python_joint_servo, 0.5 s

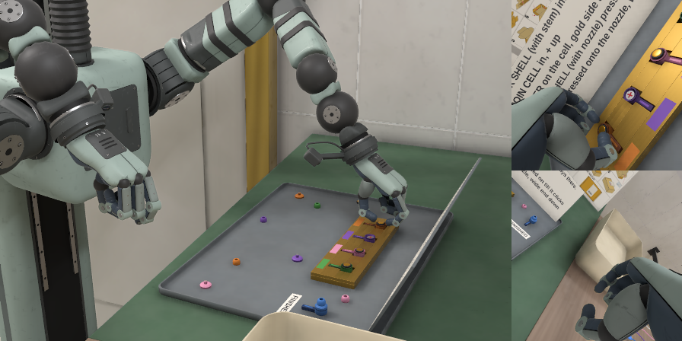R joints 162 59 50 116 74 -11 -38, 455 -307 175, 1 1 -100, 100 0 1, 10, tips 14 23 90, 14 56 92, 6 36 62, -8 34 55. L joints 132 20 38 99 39 2 -16, 587 149 21, 0 0 -100, -100 2 0, 8, tips 14 -25 90, 15 -54 91, 6 -36 59, -8 -34 53. Torso joints 518. Base. Camera 1019 -879 549, -52 78 -36, 84 55 -1
right.servo_j([2.830, 1.038, 0.870, 2.025, 1.288, -0.193, -0.656])
right.gripper.move(0.010)
right.move_thumb(0.014, 0.023, 0.090)
right.move_index(0.014, 0.056, 0.092)
right.move_middle(0.006, 0.036, 0.062)
right.move_ring(-0.008, 0.034, 0.055)
left.servo_j([2.297, 0.350, 0.664, 1.721, 0.675, 0.040, -0.274])
left.gripper.move(0.008)
left.move_thumb(0.014, -0.025, 0.090)
left.move_index(0.015, -0.054, 0.091)
left.move_middle(0.006, -0.036, 0.059)
left.move_ring(-0.008, -0.034, 0.053)
torso.move(0.518)
base.move(0.000, 0.000, 0.000)

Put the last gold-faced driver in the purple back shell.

right.servo_j([2.830, 1.039, 0.870, 2.026, 1.289, -0.192, -0.655])
right.move_index(0.014, 0.056, 0.091)
right.move_middle(0.006, 0.036, 0.061)
left.servo_j([2.389, 0.482, 0.640, 1.906, 0.752, 0.112, -0.216])
left.gripper.move(0.010)
left.move_thumb(0.014, -0.023, 0.090)
left.move_index(0.014, -0.055, 0.092)
left.move_middle(0.006, -0.036, 0.062)
left.move_ring(-0.008, -0.034, 0.055)
